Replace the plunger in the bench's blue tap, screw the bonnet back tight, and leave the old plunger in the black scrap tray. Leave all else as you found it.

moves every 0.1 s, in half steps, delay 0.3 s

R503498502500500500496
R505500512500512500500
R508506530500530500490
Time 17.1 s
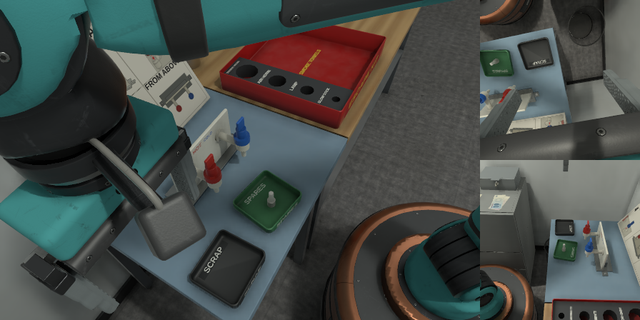C551 R473570284500600500450500413110

R515514559500558500500
R522522586500588500492
R526530609500610500500
R529536622500624500492
R529540627502630501500
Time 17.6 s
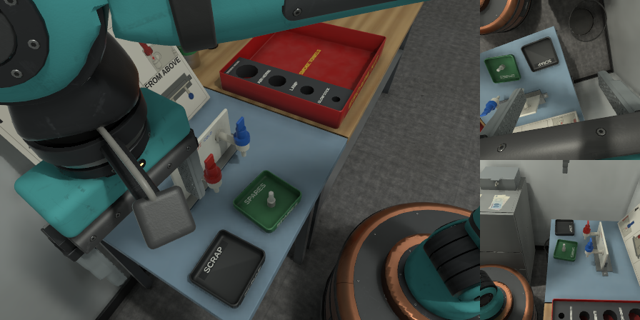C551 R474572291500600500430500428089

R530544630502632501493
R530546630503632499500
R530550630501630498493
R529552627501628498500
R530554625503628499494
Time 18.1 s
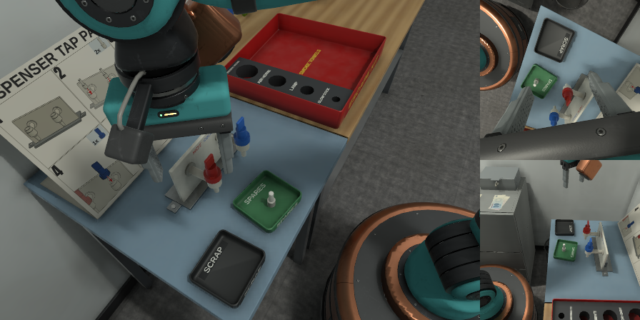C551 R479580313500600499400500499074

R530558625503628499500
R528560624503626499496
R528562621501622498500
R526562616501616498500
R524554599501600498500
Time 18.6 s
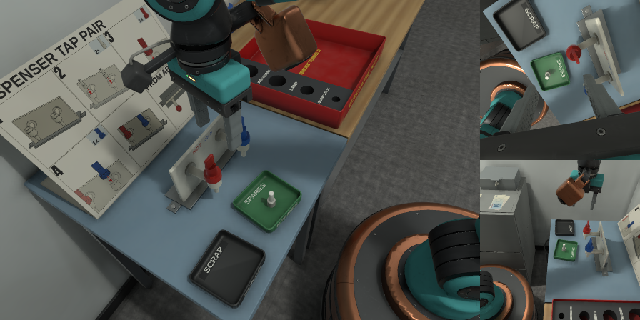C551 R485592341500600499444500583057

R518544577503580499500
R514528549502552501500
R508514527502528501497
hold
hold
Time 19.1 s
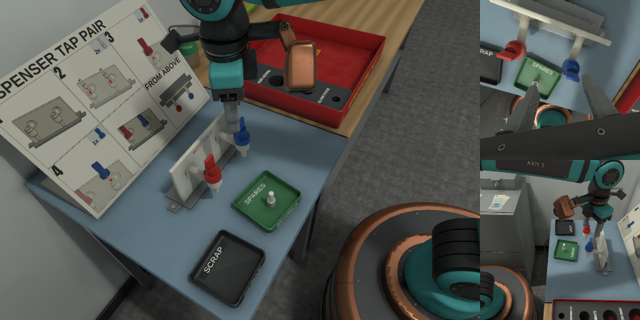C551 R489602359500600499504501600057

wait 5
R503496499
R504496498
hold
hold
hold
